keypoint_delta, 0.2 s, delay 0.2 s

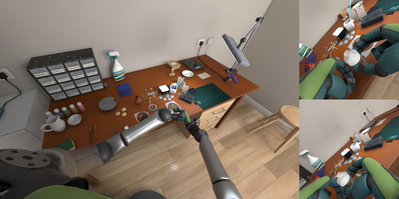R 147 641 471, -88 27 40, 42 0 91, 30, tips 15 24 124, 23 70 125, 6 68 125, -10 40 60, -21 40 55. L 85 685 455, -1 100 -1, 2 -1 -100, 15, tips 16 -34 123, 23 -64 124, 5 -64 124, -9 -41 57, -21 -40 52. Camera 701, 0 73 68, 100 0 0

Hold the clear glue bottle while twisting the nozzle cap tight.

R500501500506500513494500487t501517495i499490498m501492498r500501497l500501497 L503432502500500515501500487t502475489i498513496m500512495r499499499l500500500
